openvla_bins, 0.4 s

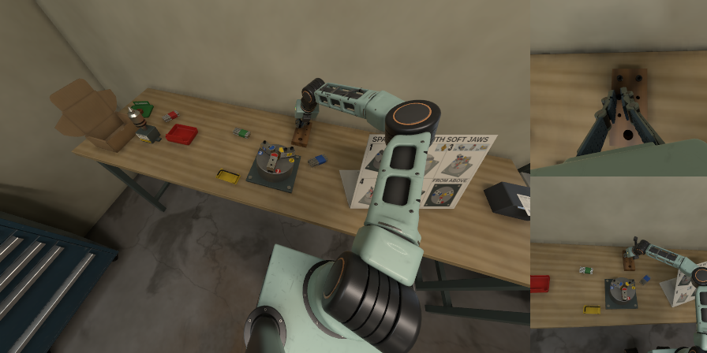R 184 -273 921, 2 13 99, 100 2 -2, 12. Base. Camera 1516, 0 -55 -84

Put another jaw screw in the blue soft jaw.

128 125 123 128 128 128 1 128 128 128
